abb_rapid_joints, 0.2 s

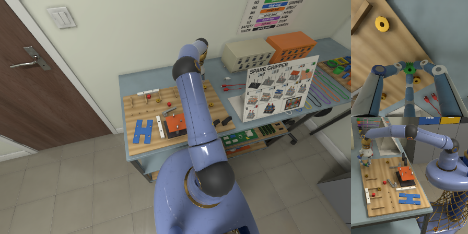R joints -3 64 -43 61 41 68 33, 642 -175 57, 1 -1 -100, 34 -94 1, 21, tips 0 -17 146, 16 9 146, -17 10 146. Torso joints 517. Base. Head -15 57. Camera 7 132 728, 52 -14 -84, -27 -96 0
MoveAbsJ [-3.2,64.3,-43.2,60.6,41.3,68.5,33.4], vmax, fine, tool0;
g_MoveTo 20.8;
Set_thumb [0.0,-17.2,146.3];
Set_index [16.0,9.1,146.3];
Set_middle [-16.9,10.0,146.0];
Set_torso [516.7];
Set_base [0.0,0.0,0.0];
Set_head [-15.4,57.2];

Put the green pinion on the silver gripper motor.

MoveAbsJ [-6.5,58.1,-44.3,67.5,39.5,68.4,32.1], vmax, fine, tool0;
g_MoveTo 5.8;
Set_thumb [0.0,-9.2,142.3];
Set_index [6.7,3.9,142.2];
Set_middle [-5.9,4.1,141.1];
Set_base [0.1,0.0,0.0];
